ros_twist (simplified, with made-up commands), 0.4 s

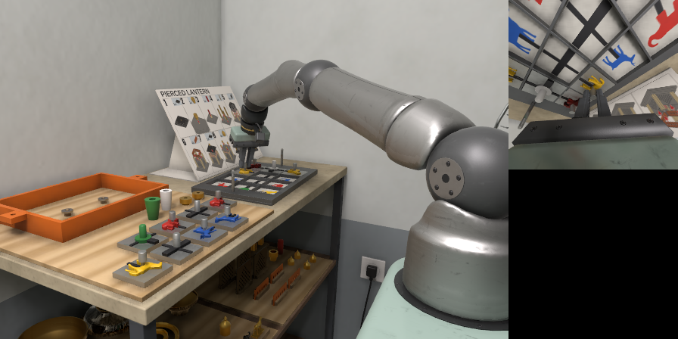R 664 -523 45, 29 -24 -93, 64 77 1, 12. Base. Camera 52 559 328, 46 -86 -24, -88 -47 1

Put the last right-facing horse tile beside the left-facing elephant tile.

twist: {linear: {x: -0.001, y: 0.000, z: -0.002}, angular: {x: 0.00, y: 0.00, z: 0.00}}
gripper: {position: 0.036}
cmd_vel: {linear: {x: 0.000, y: 0.000}, angular: {z: 0.000}}
